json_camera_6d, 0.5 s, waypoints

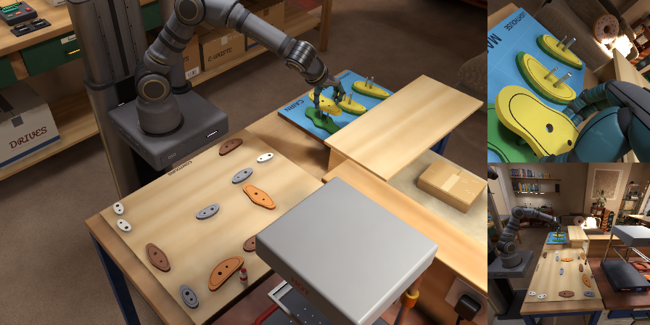R 243 -176 1366, 2 73 68, 90 -31 30, 46, tips 13 9 105, 18 68 105, 4 68 106. Base. Camera 916, -2 -73 -69
{"arm": {"position": [0.243, -0.176, 1.366], "rotation": [-0.428, -0.612, 0.665, 0.904, -0.307, 0.298], "gripper": 0.046, "thumb": [0.013, 0.009, 0.105], "index": [0.018, 0.068, 0.105], "middle": [0.004, 0.068, 0.106]}, "base": [0.000, 0.000, 0.000]}

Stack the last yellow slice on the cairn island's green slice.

{"arm": {"position": [0.243, -0.167, 1.376], "rotation": [-0.427, -0.613, 0.665, 0.904, -0.307, 0.298], "gripper": 0.031, "thumb": [0.013, 0.025, 0.103], "index": [0.018, 0.058, 0.104], "middle": [0.004, 0.062, 0.104]}, "base": [0.000, 0.000, 0.000]}
